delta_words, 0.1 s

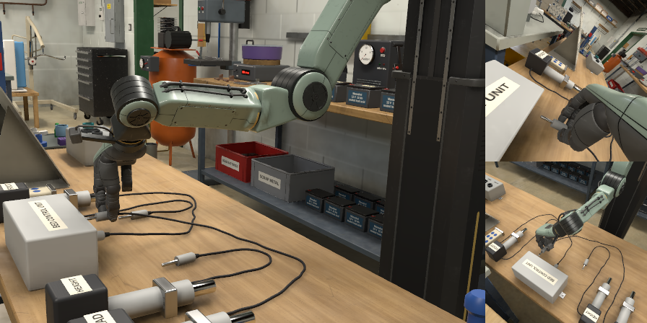R -252 347 1031, -2 100 0, -41 0 91, 9, tips 18 41 149, 31 70 151, 8 68 149, -13 52 67. Base. Camera 397, 1 23 97, 100 -3 0

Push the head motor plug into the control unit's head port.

R left 2 near 2 tipaway 0 close 9t504527490i497485494m499488494r500500500
